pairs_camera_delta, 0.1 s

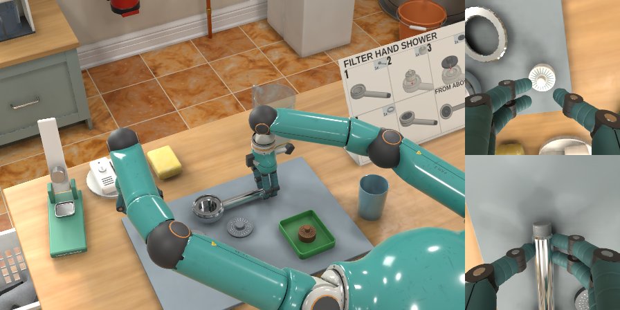R 80 88 1836, 3 73 68, 42 61 -67, 17, tips 0 -16 145, 12 18 146, -12 18 146. L -216 143 1710, 10 71 69, -98 20 -6, 24, tips 0 21 145, 12 -20 147, -12 -20 147. Base. Camera 1351, -2 -73 -68

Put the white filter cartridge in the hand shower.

R: position x=+0 y=+0 z=+0 rotation rx=-0.1 ry=+0.0 rz=+0.0 grip=-15 thumb thumb_x=+0 thumb_y=+29 thumb_z=-14 index index_x=+0 index_y=-26 index_z=-13 middle middle_x=+0 middle_y=-26 middle_z=-13 | L: position x=+1 y=+2 z=+2 rotation rx=+0.0 ry=-0.1 rz=+0.0 grip=-1 thumb thumb_x=+0 thumb_y=-1 thumb_z=+0 index index_x=+0 index_y=+1 index_z=+0 middle middle_x=+0 middle_y=+1 middle_z=+0
